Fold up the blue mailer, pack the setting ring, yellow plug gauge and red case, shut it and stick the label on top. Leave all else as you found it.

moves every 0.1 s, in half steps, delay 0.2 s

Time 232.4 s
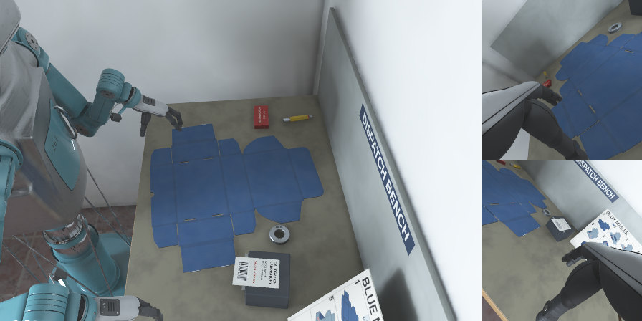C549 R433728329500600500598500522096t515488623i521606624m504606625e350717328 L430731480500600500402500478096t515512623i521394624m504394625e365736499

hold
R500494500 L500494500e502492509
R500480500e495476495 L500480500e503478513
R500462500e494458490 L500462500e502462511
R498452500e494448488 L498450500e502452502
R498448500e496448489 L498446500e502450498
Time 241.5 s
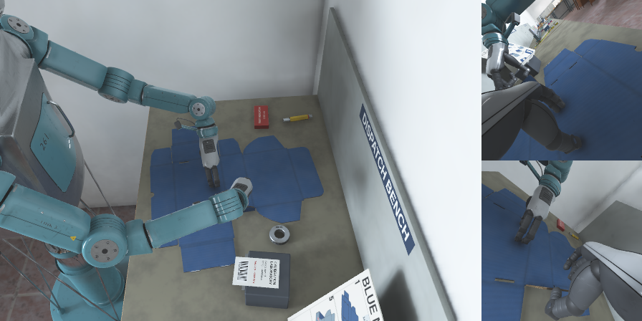C549 R494745420506599514535485593025t517519606i516575607m506543574e420700364 L469758455501600500475500597061t516492625i521416626m504415625e399701500

R492532554507500497500
R491540549507500497500t498497502 Lt499500500i500499500
R492534545509500498500
R494536536507500497500t499498501
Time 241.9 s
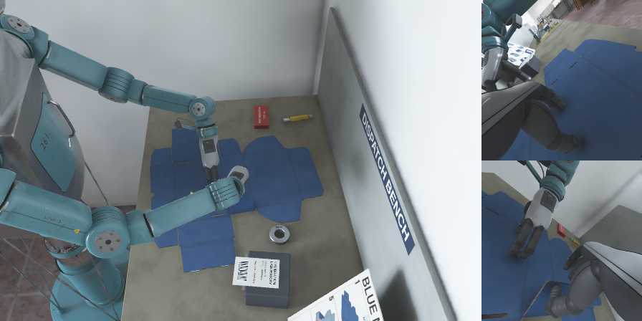C549 R492748432507598518534481592024t518520606i516575607m506543574e419701370 L469758455501600500475500597062t516492625i521416625m504415625e399701500

R497540524507500497500t499498500
R498538516 Lt499500500
R500528508502500498500
R503512505
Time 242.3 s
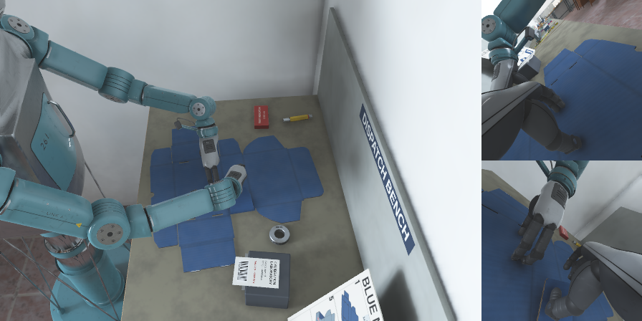C549 R491756439509597523534476591026t516518607i516575607m506543574e418702376 L469758455501600500475500597062t516492625i521415625m504415625e399701500

hold
hold
hold
hold
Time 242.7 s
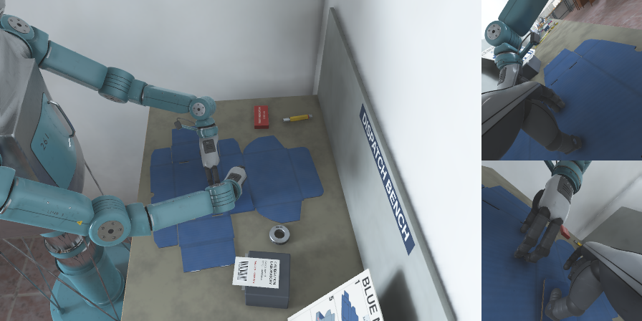C549 R491758440509597523534475591027t516518607i516575607m506543574e418702378 L469758455501600500475500597062t516492624i521416625m504415625e399701500

Rt500501500
R504504501
hold
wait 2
R503466486 L496496499
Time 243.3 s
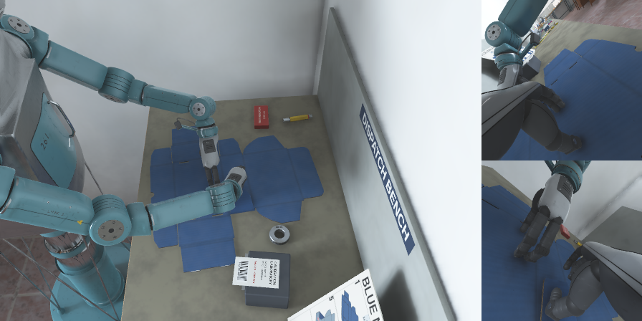C549 R491758440509597523534475591026t516519606i516575607m506543574e418701379 L469758455501600500475500597062t516492624i521416625m504415625e399701500

R507430471 L496476491498500502500
R505412458 L496466464488502497500m500499500
R501414449 L495472439479502495500t500501500i500499500
R489438430497500503500 L494482429475502494500
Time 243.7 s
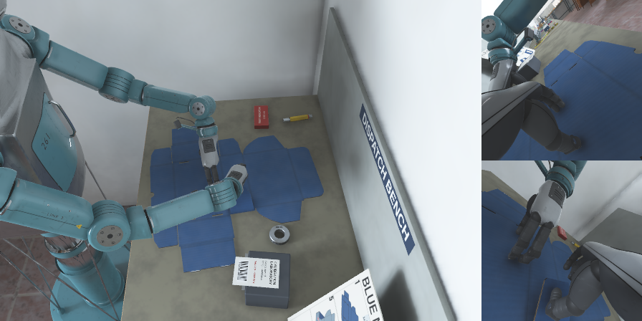C549 R492751437509597523534475591026t516519607i516575607m506543574e418703374 L468757454500600499475501597062t515492625i521415625m504414625e399702500

R479466413493500505500 L494484425475504494500
R470486405491500504500 L492484424475504494500
R467494402491500504500 L492484424475502494500
R465504402493500505500 L494484425475502494500
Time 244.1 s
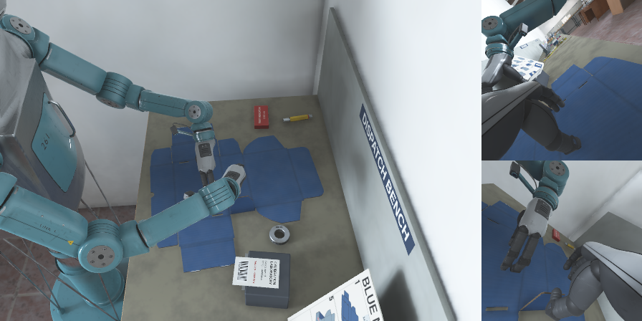C549 R490738423508598521535478591026t516519607i516575607m506543574e416704361 L467751440504598483478518596064t515493625i521414625m504414625e397704496

R467512402493498503500 L494488427477502493500e499502477
R471520401 L493502439481502494500e504498484
R473528404498500502500 L496516456484502496500e505496485
R474538408 L497528475e507494487
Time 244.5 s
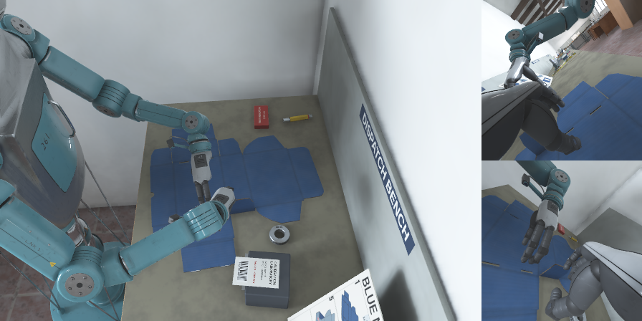C549 R482738402506599515535484592026t516519607i516575607m506543574e409706346 L466748423507594465481535591064t515493625i521414625m504414625e396705489

R476550415 L500534492496500499500e508492494
R485572441 L500530500e508492494
R490584471 L500524502e506494493
R496558491 L500520502e503498495
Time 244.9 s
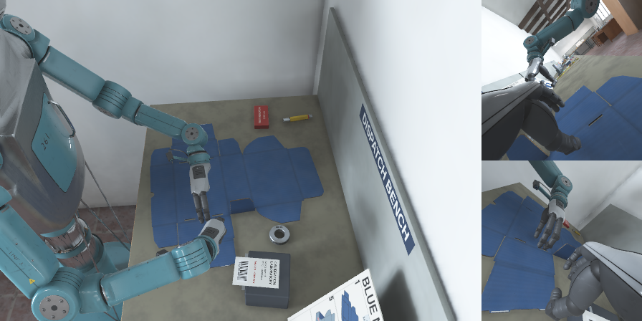C549 R476745382506599514535485592026t516519607i516575607m506543574e400707335 L465753417508591459482542589064t515493625i521414625m504414625e397704487

R500524498 Lt499501500
Lt498502500
hold
R502502498 Lt497503500
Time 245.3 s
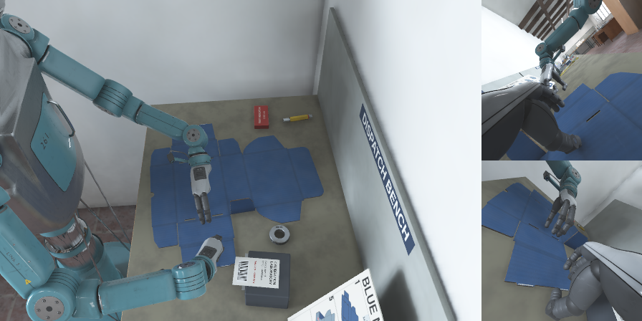C549 R475757379506599514535485592026t516519607i516575607m506543574e398709336 L466754417508591459482542589062t517491624i521414625m504414625e398703487

R502514498
R502526500502500502500 Lt496504500
R502528502
R502522502 Lt496504500
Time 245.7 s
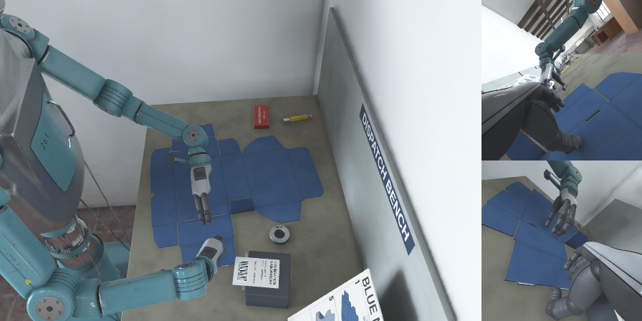C549 R475758378506599514535485592026t516519607i516575607m506543574e398709336 L466754417508591459482541589062t517491624i521414625m504414625e398703487

R501514506 Lt495505500
R500506510
R499502514
R498502516
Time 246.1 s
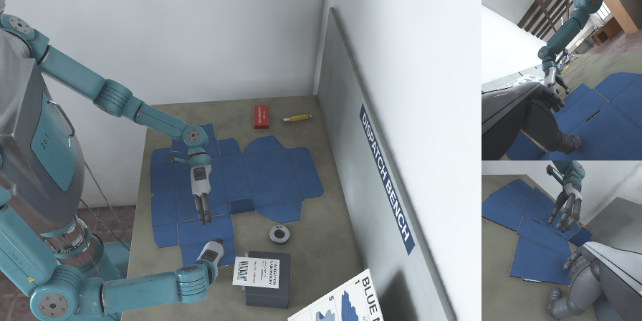C549 R475762379505599515535485592026t516519607i516575607m506543574e398709338 L466754417508591459482541589063t517491624i521414625m504414625e398703486

R500496510 Lt494505500
R501490504 Lt494506501
R503476505
R503464507 Lt494505500
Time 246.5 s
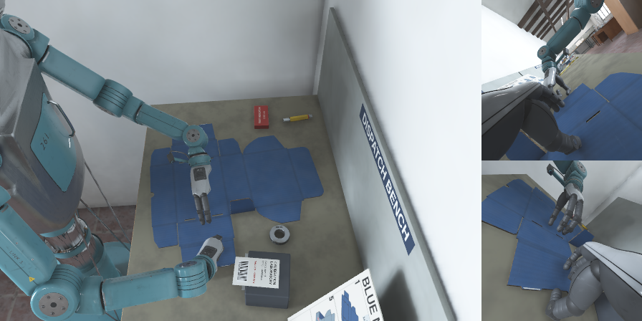C549 R474762382505599514535485592026t515518607i516575607m506543574e398710339 L466754417508591459482541589063t516492624i521414625m504414625e398703486

R501456513t502501499
R500458518
R498462526
R497466530 Lt493505499
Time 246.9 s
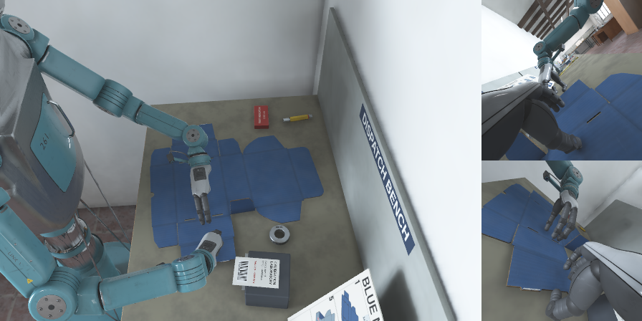C549 R474755383505599514535485592027t515518607i516575607m506543574e398709337 L465754416508591459482541589064t516493625i521414625m504414625e398703486

R497474530t502502499
R499484524502500500500
R504500499507500497500
R511516468511500496500 Lt493506499
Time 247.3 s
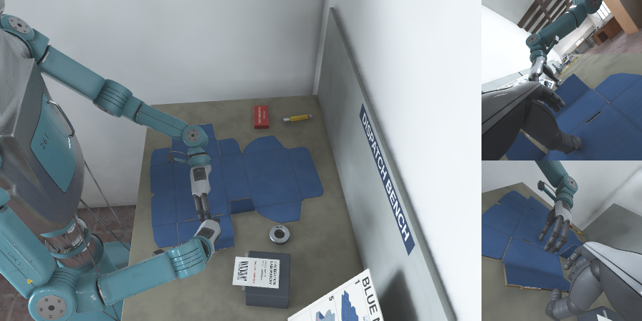C549 R473748387505599514535485593026t516518606i516575607m506543574e398709337 L465754416508591460481541589064t516493625i521414625m504414625e398703486

R511534449513500497500t499499501
R511548451513500495500
R509556469513500495500 Lt493506499
R504554491512500494500
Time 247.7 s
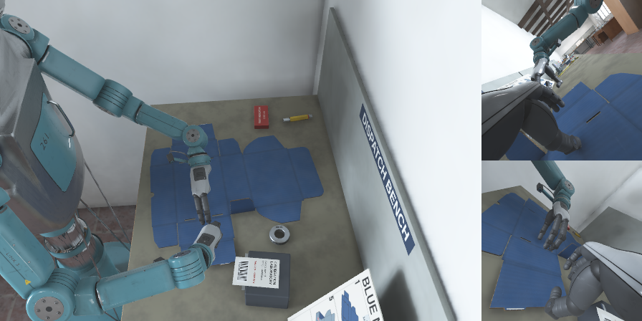C549 R474750383507598521534478591025t517519606i516575607m506543574e397709336 L465754416508591459481541589064t516493625i521414625m504414625e398703487

R498536518507500497500
R496510538 Lt493506499
R495474540
R496446536 Lt493506499
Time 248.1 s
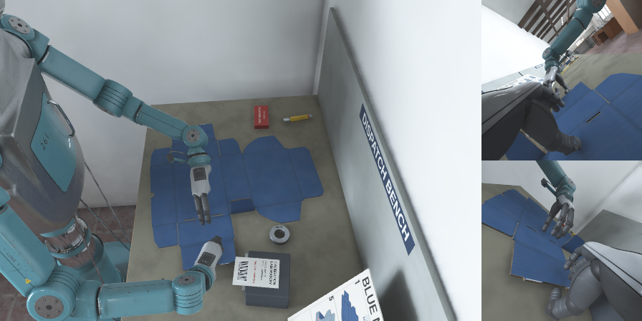C549 R475760381510595529533469589026t516519607i516575607m506543574e396711339 L465754416508591459481541589064t515493624i521414625m504414625e398703486

R495430542
R494424544 Lt496503500
R492424554504500499500t501501499
R492430564509500498500
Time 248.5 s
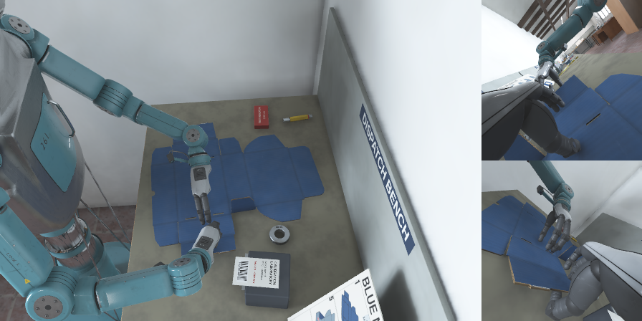C549 R474751389510595528533470589026t516518607i516575607m506543574e395711338 L466754417508591460481541589066t513494624i521414625m504414625e398703487

R490442572513500497500 Lt497503500
R488456571518500494500t501501500 Lt497502500
R489476565520500492500t502500500 Lt498502500
R492490554522500493500
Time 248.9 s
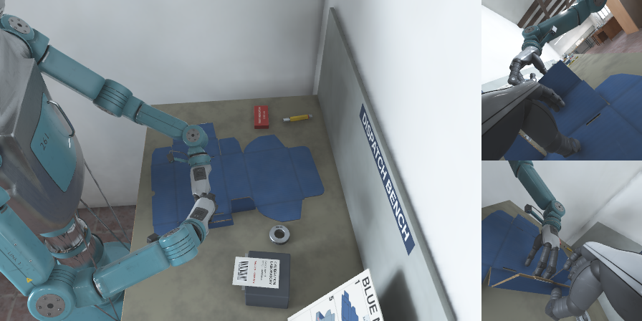C549 R471736402512594533533465588026t516519606i516575607m506543574e396712340 L466754417508591460482541589066t513494624i521414625m504414625e398703487

R494500536515500495500t501501500
R499504514509500498500 Lt499502501
R509502469500500502500 Lt499505501m500497500
R517502426491500504500 Lm500496500
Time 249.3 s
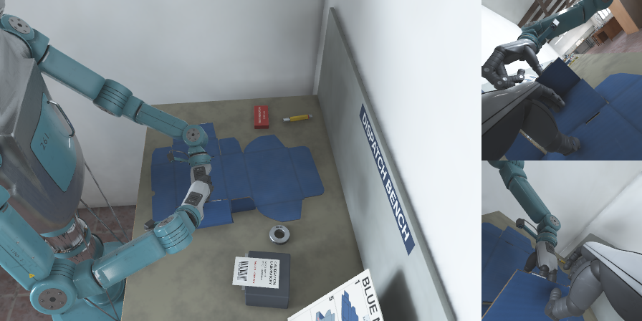C549 R469732413517588545530452582027t517518606i516575607m506543574e393715345 L466754418509591459481542589062t514492624i521413625m504416625e398703487

R521496406487500505500
R518492418488500506500
R511494451491500504500t500501500 Lt499503500
Rt499500500 Lm500501500
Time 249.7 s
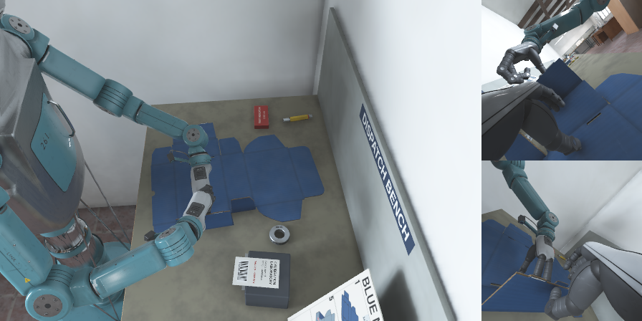C549 R471731401515590541531456584026t517519606i516575607m506543574e394712339 L466754417509591460482541589066t514494625i521413625m504413625e398703487

R503502497t499499500
Lt499502499
Lt500502499
hold
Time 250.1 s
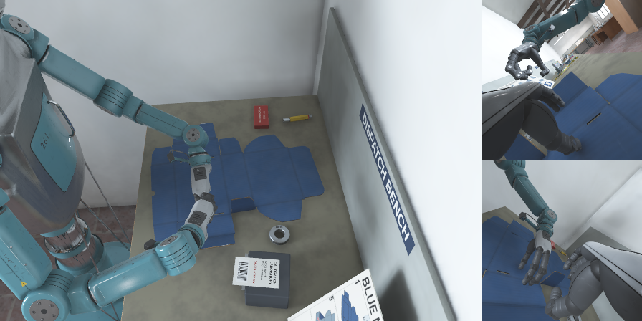C549 R472731395514592538532460586025t517519606i516575607m506543574e395710336 L466754417509591460482541589065t514494625i521413625m504414625e399703487

R488498497498500502500 L494506507498500500500
R461490493493500503500e473504484 L490482518502500500500e493506541
R440494493489498504500 L483470539510500502500e493502568
R434510500487492503500 L475476564521498507500t501500501e490498580
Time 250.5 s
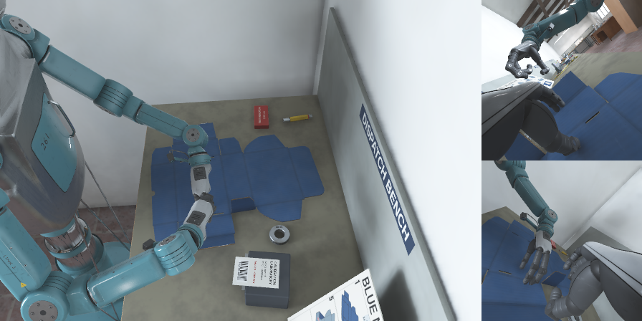C549 R471730395513592537532461586026t517518606i516575607m506543574e394710335 L465754418508592461482540590064t514493624i521413625m504414625e398703487

R438530502487488503500 L470494577529496509500t501498501e489494577
R446544504485484505500 L471500582533496509500e487492567
R450548505485484505500 L471502582535496508500e487490557
R450550505485484505500 L470504579535496508500
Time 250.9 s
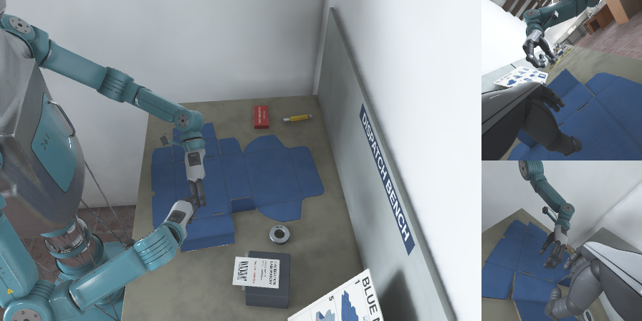C549 R457734394509595528528470591026t517518606i516575607m506543574e387711330 L460750432505597477478524595065t515494625i521413625m504414625e396703503

R452554505487486505500 L478516563527496506500
R458558505489488504500 L488536536515498505500
R468562505491490502500 L495546513
R483566504 L500542502
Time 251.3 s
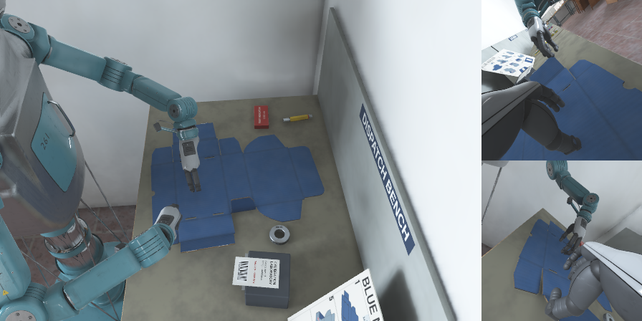C549 R446745395503598518518481597026t517518606i516575607m506543574e383711329 L455753448501600499475502597064t515493625i521413625m504414625e394701514

R493554503498498502500 L500528500
R498528502
L498516502m500499500
hold
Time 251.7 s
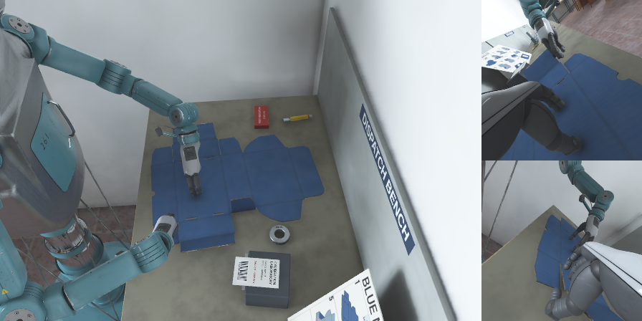C549 R443757396502599515515485598026t517518606i516575607m506543574e380713331 L455758448500600500475500597066t515494625i521413625m504414625e393702512

R502500500 Lt499498500
R503508503 Lt499497500
R504522509500500498500 Lt499497499
R503530513 Lm499498501
R502526509 Lt499496500
